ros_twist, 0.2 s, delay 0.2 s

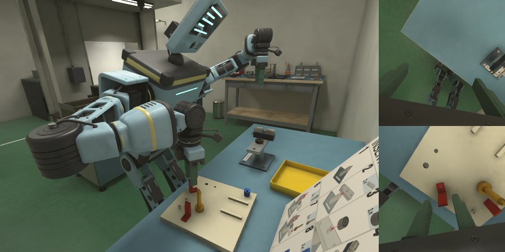R 342 -278 70, -1 0 -100, 78 -62 0, 35. L 389 320 295, 0 1 -100, 38 -93 -1, 110. Base. Camera 625 -714 434, -51 79 -34, 85 53 -4

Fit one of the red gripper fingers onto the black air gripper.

right_twist: {linear: {x: 0.000, y: 0.001, z: -0.053}, angular: {x: 0.00, y: 0.00, z: 0.00}}
right_gripper: {position: 0.035}
left_twist: {linear: {x: 0.000, y: 0.000, z: 0.000}, angular: {x: 0.00, y: 0.00, z: 0.00}}
left_gripper: {position: 0.110}
cmd_vel: {linear: {x: 0.000, y: 0.000}, angular: {z: 0.00}}
